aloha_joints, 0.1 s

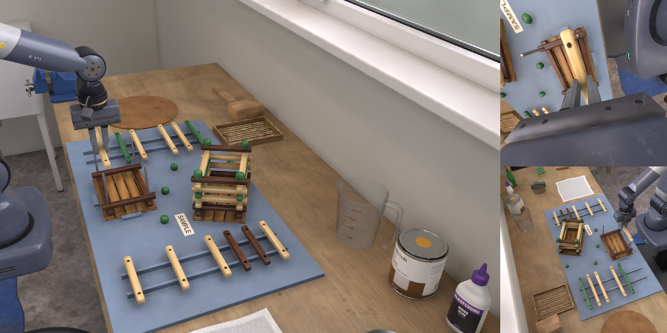R joints -11 2 114 0 64 -79, 337 53 174, 1 1 -100, -100 0 -1, 15. Torso joints 531. Base. Camera 237 -1071 794, 36 77 -53, 91 -41 2
[-0.189, 0.036, 1.982, 0.005, 1.110, -1.386, 0.14, 0.531, 0.000, 0.000, 0.000]

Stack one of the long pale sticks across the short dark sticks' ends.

[-0.166, 0.041, 1.992, 0.001, 1.096, -1.407, 0.00, 0.531, 0.000, 0.000, 0.000]
